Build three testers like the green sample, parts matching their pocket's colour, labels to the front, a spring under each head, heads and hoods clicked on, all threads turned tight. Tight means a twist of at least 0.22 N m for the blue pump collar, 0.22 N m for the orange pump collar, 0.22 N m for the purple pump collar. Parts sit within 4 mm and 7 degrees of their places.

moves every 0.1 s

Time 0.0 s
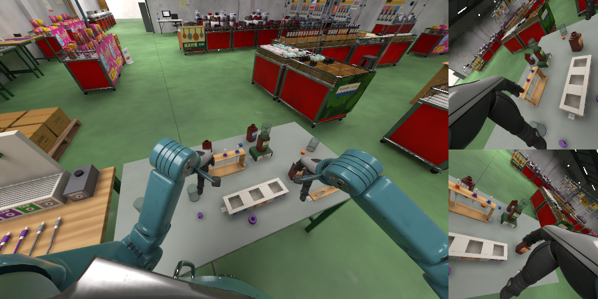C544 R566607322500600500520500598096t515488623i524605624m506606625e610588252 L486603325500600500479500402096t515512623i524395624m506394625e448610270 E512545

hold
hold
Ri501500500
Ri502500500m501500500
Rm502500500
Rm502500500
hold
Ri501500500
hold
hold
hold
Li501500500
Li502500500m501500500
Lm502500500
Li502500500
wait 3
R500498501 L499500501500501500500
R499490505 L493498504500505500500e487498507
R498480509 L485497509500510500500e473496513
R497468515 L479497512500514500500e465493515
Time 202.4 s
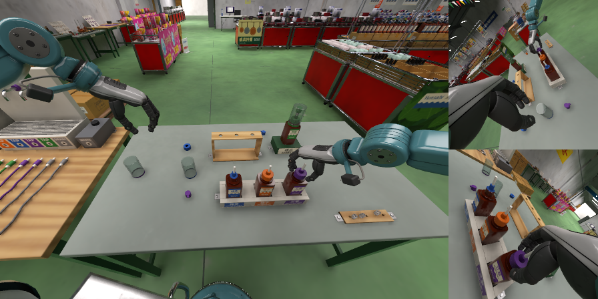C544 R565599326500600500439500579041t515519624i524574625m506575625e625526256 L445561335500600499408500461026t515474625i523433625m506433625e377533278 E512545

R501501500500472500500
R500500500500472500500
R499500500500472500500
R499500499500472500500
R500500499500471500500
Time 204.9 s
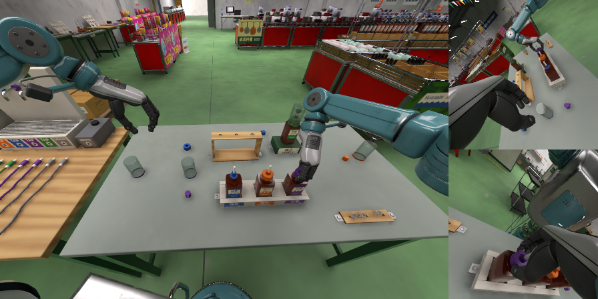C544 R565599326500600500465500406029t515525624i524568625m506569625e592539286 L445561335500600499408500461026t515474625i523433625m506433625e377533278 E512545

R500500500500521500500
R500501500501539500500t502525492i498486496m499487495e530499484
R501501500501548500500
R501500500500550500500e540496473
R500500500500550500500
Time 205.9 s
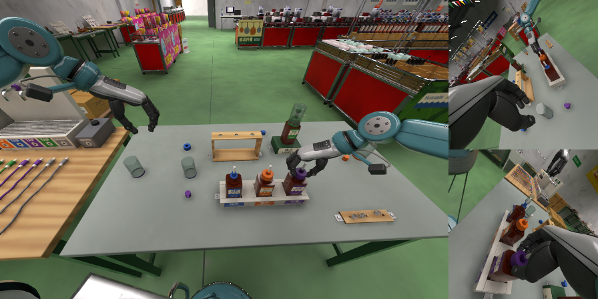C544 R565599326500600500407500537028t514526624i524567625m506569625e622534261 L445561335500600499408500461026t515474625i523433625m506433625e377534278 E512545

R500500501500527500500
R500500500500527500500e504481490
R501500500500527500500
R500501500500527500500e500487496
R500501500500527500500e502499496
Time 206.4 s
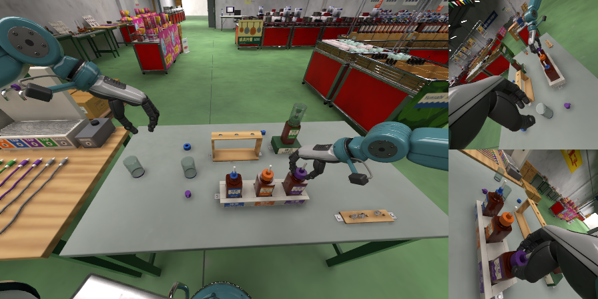C544 R565599326501600500436501577028t514526624i524567625m506569625e624525257 L445561335500600499408500461026t515474625i523433625m506433625e377533278 E512545

R500500500500527500500
R501500500500527500500
R500500501500527500500
R500500501500527500500
R500500501501527500500
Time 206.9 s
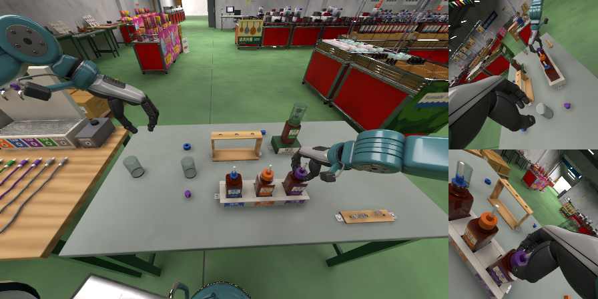C544 R565599326500600499475501597028t513526624i524567625m506569625e624527257 L445561335500600499408500461026t515474625i523433625m506433625e377533278 E512545

R501500501501527500500t505525492m500487496
R501500500500526500500
R500500500500517500500
hold
Rt510525492
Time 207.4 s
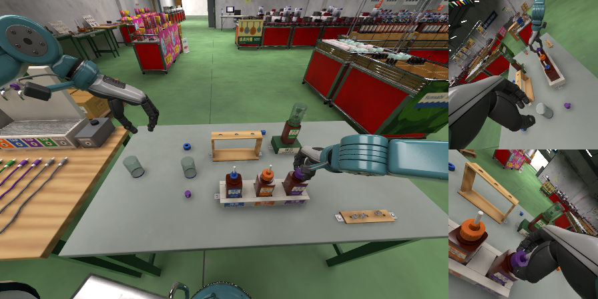C544 R565599326500600500509500600027t510526624i525566625m506569625e621528262 L445561335500600499408500461026t515474625i523433625m506433625e377533278 E512545

R501500500
R501500500500502500500
R501500500500510500500
R500500500500516500500t511525492
R500500500500512500500
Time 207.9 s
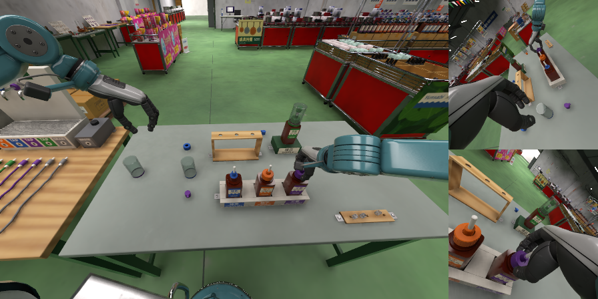C544 R565599326500600500523499597027t511526624i525566625m506569625e620529264 L445561335500600499408500461026t515474625i523433625m506433625e377533278 E512545

hold
R501500500
Rt513525492m499486495
R501500500500502500500
R501500500500506500500
R501500500500510500500e493496507
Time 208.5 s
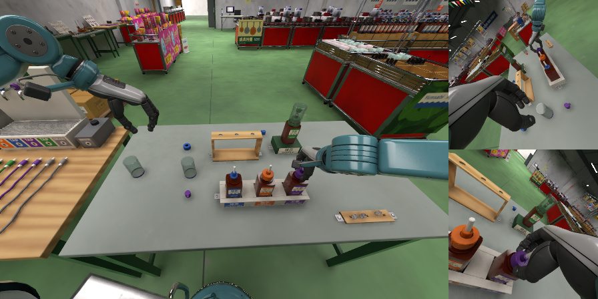C544 R565599326500600501527499596027t512526624i525566625m506569625e619529265 L445561335500600499408500461026t515474625i523433625m506433625e377533278 E512545

R501500500500508500500
R501500500t514526491i496488496
hold
hold
Rt507513497i498494499m500493498
Rt499500500i501500500m500499500
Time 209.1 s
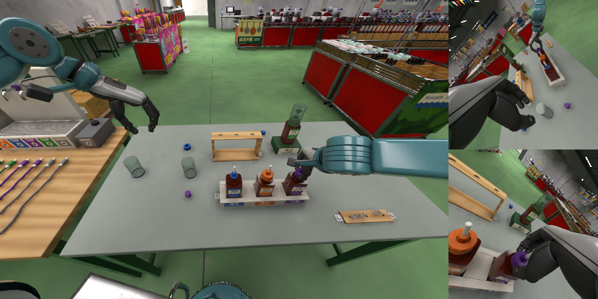C544 R565600326500600501533499595027t512526624i525566625m506569625e617528266 L445561335500600499408500461026t515474625i523433625m506433625e377534278 E512545

Rt499499500i501501500m500501500
Rt500499500i500502500m500502500
Rt501499500i500502500m500502500
Rt501498500i500503500m500503500
Rt502493500i499508500m500506500
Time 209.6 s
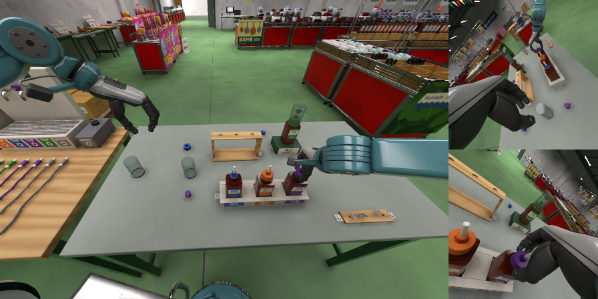C544 R565600326500600501534499594034t511522624i526570625m506573626e617528266 L445561335500600499408500461026t515474625i523433625m506433625e377534278 E512545

Rt503493500m500504500
Rt503496500
Ri499502500
R500494500 L501504504500499500500t500505499i500495500m500495500
R500482500 L502512512500496500500t500511499i500489500m500489500
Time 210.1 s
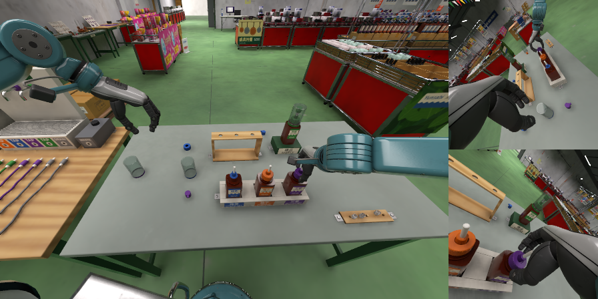C544 R565598326500600500534499594044t514517624i524576625m506576626e617528266 L445563337500600499408500460030t515476624i523431625m506430625e377534278 E512545

R500470500 L504521523500494500500t500510500
R500462500 L505529532500491500500
R500460500499496500500 L506534537500489500500
R501462499499489500500e507482484 L506537539501489500500
R504465498500483500500e511485478 L506538539501489500500
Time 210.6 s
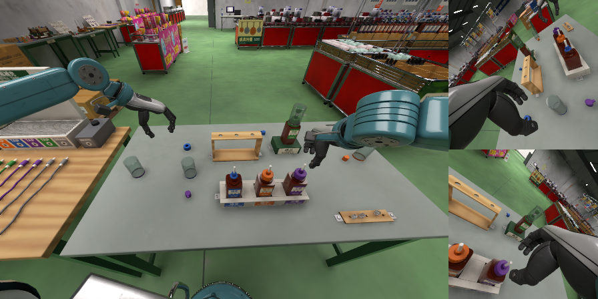C544 R566578326500600500523500597044t514517624i524576625m506576626e619520261 L448580355500600499417499444047t515484625i523422625m506422625e382537287 E512545

R507466495500481500500 L506538539501488500500
R510468493500481500500 L507538539501488500500
R514470491500481500500 L507538539501488500500
R517473487500481500500 L506539538501488500500
R521477485500481500500 L506539537501488500500
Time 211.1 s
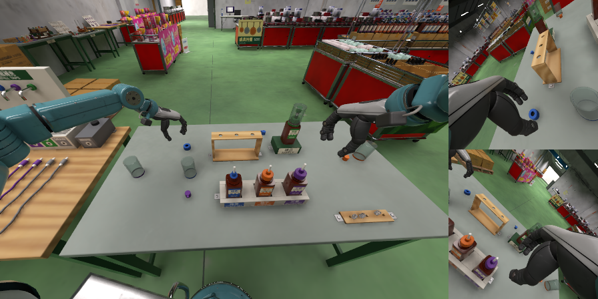C544 R573561320500600501488499599044t514517624i524576625m506576626e627517246 L451600376500600499431500428047t515484625i523422625m506422625e394543299 E512545

R524481483500481500500 L506540536501489501500
R525486481499481500500 L506540534501489501500e532515520
R527491480499481500500 L505536528501490500500
R528495480500480500500 L503528519501492500500
R528500479500480499500 L501518510501495500500
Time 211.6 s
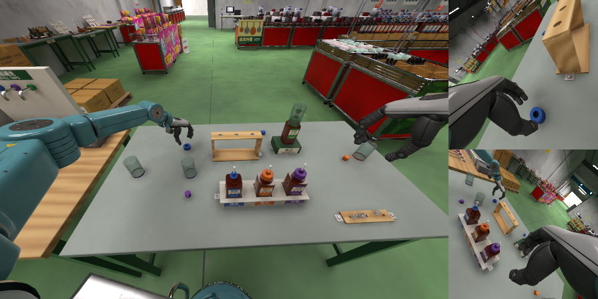C544 R587556310499600501453499589044t514517624i524576625m506576626e634524230 L454619390500600499444499417047t515484625i523422625m506422625e409552308 E512545

R527505479500481499500 L500507504
R524509482500482500500 L500501501
R518514487499484500500
R511513493499489499500
R504507497
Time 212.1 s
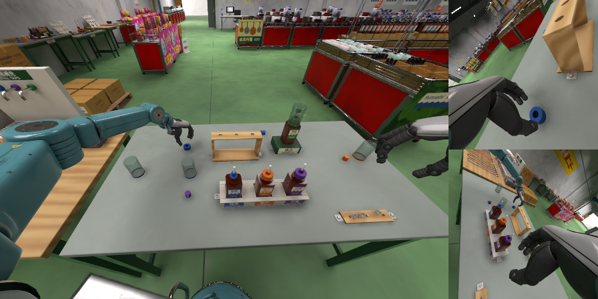C544 R596561303500600500432500573044t514517624i524576625m506576626e636531221 L454620390500600500445500416047t515484625i523422625m506422625e410553308 E512545

hold
R500500500500500500500
hold
hold
L500504500
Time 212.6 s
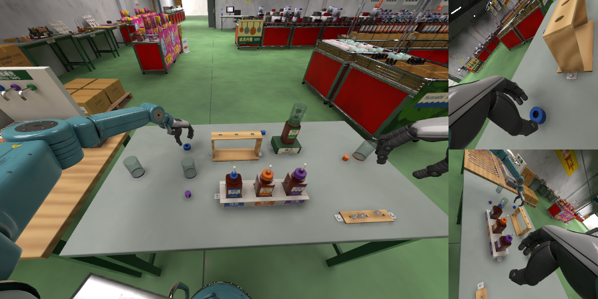C544 R597561303500600500432500573044t514517624i524576625m506576626e636531221 L454620390500600500445500416047t515484625i523422625m506422625e410553308 E512545

L500509500
L500515499
L500517499
L500517500
L500515500
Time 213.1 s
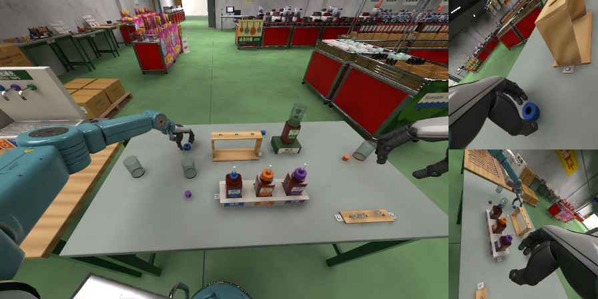C544 R597561303500600500432500573044t514517624i524576625m506576626e636531221 L454628390500600500445500416047t515484625i523422625m506422625e412557308 E512545

L500511500
L499507500
hold
hold
Lt500496500i500502501m500503500
Lt500494500i500504501m500505500
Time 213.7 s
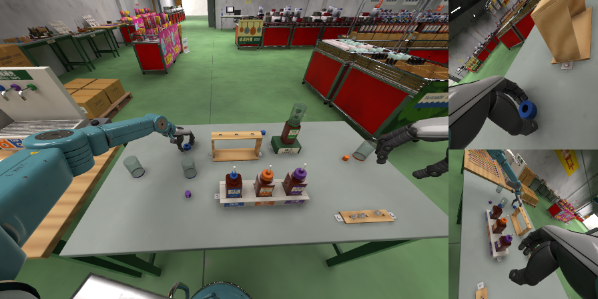C544 R597561303500600500432500573044t514517624i524576625m506576626e636531221 L454630390500600500445500416046t515484625i523422625m506422625e413559308 E512545

Lt500494500m500505500
Lt500495500i500506500m500505500
Lt500495500i500507500m500505500
Lt500495500i500507500m500505500
Lt500495500i500507500m500505500
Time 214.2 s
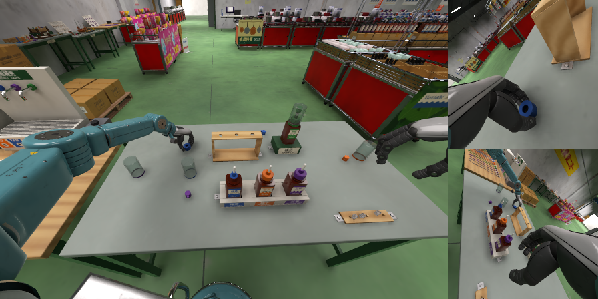C544 R597561303500600500432500573044t514517624i524576625m506576626e636531221 L454630390500600500445500416031t515477625i524431626m506431625e413559308 E512545

Lt500500499i500501499m500505500
Lt501494499i500504499m500501500
Lt501487497i499506498m500503498
Lt502481496i499509498m500505498
Lm500506497
